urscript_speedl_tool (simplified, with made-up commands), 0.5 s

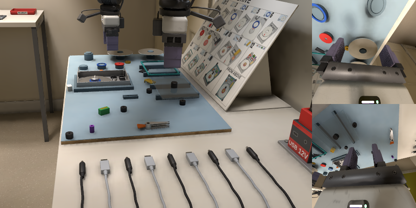R 45 211 751, 0 100 0, -2 0 -100, 41. L -155 278 1175, 0 100 0, -25 0 97, 94. Base. Camera 347, 1 40 92, 100 -3 0

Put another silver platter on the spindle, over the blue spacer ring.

right: speedl(in_tool([0.000, 0.000, 0.000, 0.00, 0.00, 0.00]), a=5)
right: rq_move(145)
left: speedl(in_tool([-0.002, 0.008, 0.005, -0.01, 0.00, 0.06]), a=5)
left: rq_move(0)
set_base([0.000, 0.000, 0.000])
